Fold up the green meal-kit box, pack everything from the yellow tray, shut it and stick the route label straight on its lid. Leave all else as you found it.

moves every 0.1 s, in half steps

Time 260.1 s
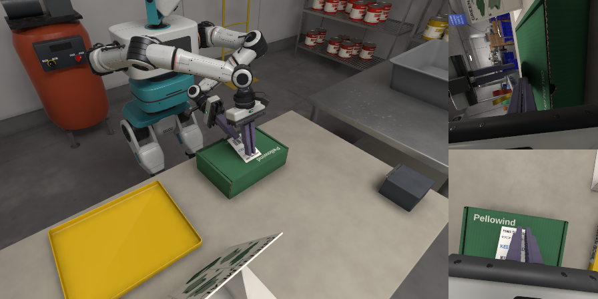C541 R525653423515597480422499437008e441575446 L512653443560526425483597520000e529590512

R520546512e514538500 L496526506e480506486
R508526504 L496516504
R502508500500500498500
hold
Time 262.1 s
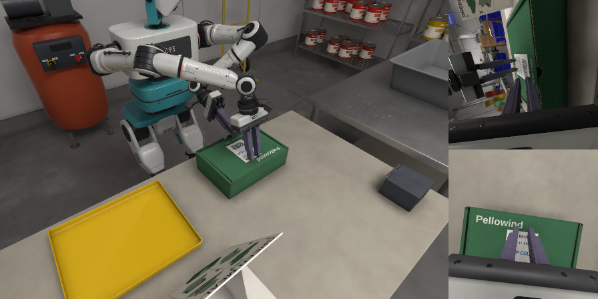C541 R527659425516597480422500437022e443580446 L514654455558536427478593528012e529582515

L562510525
L544520509
L520522502
L504518500
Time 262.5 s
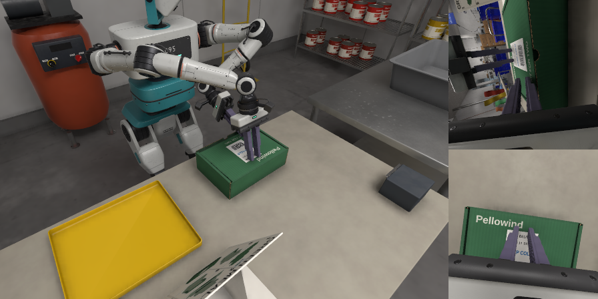C541 R527659425516597480422500437022e443580446 L521657457558535427478594527011e535582521

L504514500
R494506508
R482508522
R473508534 L504512500504498502500
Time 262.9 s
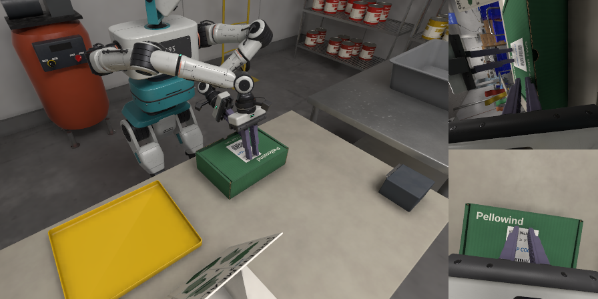C541 R525659427517596479422500437022e441578445 L521657457558534426478594527010e535582520

R469508539
R469508537
R469508537
R469508537
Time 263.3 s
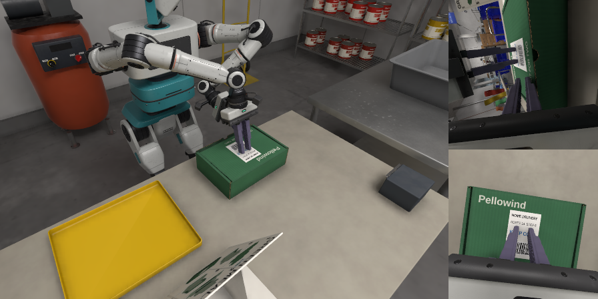C541 R520659434517596479422500437022e437571443 L521657457559535427478594527010e535582520

R469508537
R469508535
R471506533
R475506530
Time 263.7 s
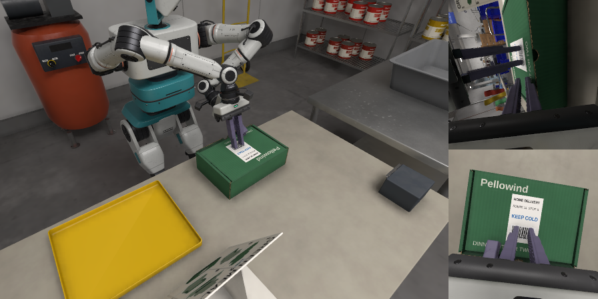C541 R513659443518596478422500437022e434566443 L521657457559535427478594527010e535582520

hold
R496506504
hold
hold
